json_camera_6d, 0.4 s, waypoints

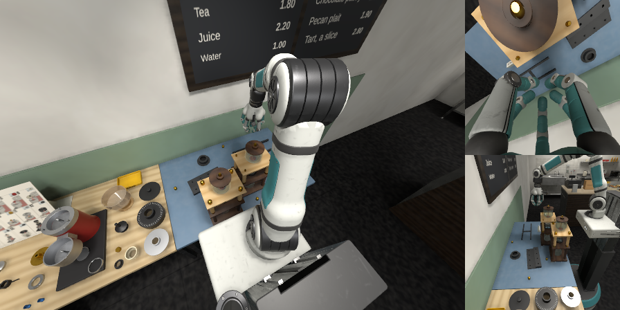R 98 -144 817, -4 57 82, -48 -73 49, 27, tips 0 -23 145, 19 -6 145, 12 17 145, -12 17 145, -21 -6 145. Base. Head -25 52. Camera 972, 0 -62 -79
{"arm": {"position": [0.098, -0.144, 0.817], "rotation": [-0.874, 0.379, -0.304, -0.484, -0.728, 0.485], "gripper": 0.027, "thumb": [0.000, -0.023, 0.145], "index": [0.019, -0.006, 0.145], "middle": [0.012, 0.017, 0.145], "ring": [-0.012, 0.017, 0.145], "little": [-0.021, -0.006, 0.145]}, "base": [0.000, 0.000, 0.000], "head": [-0.436, 0.907]}

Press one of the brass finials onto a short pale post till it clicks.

{"arm": {"position": [0.036, -0.157, 0.956], "rotation": [-0.889, 0.353, -0.291, -0.448, -0.801, 0.397], "gripper": 0.033, "thumb": [0.000, -0.025, 0.147], "index": [0.023, -0.007, 0.147], "middle": [0.014, 0.020, 0.147], "ring": [-0.014, 0.020, 0.147], "little": [-0.024, -0.007, 0.147]}, "base": [0.000, 0.000, 0.000], "head": [-0.436, 0.907]}
